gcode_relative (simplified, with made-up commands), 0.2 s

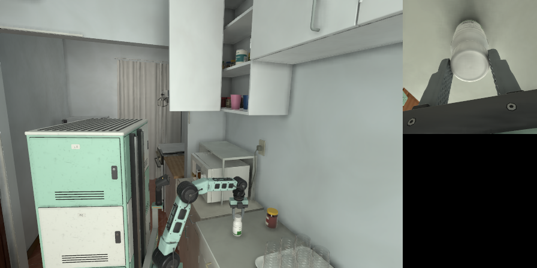R 659 54 126, 1 1 -100, 100 -2 1, 45. Camera 317 -1113 860, 8 98 -17, 100 -8 2

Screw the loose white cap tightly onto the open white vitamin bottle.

G91 G1 X-0.8 Y0.0 Z0.7 A0.3 B-0.2 C-10.5 S35.1
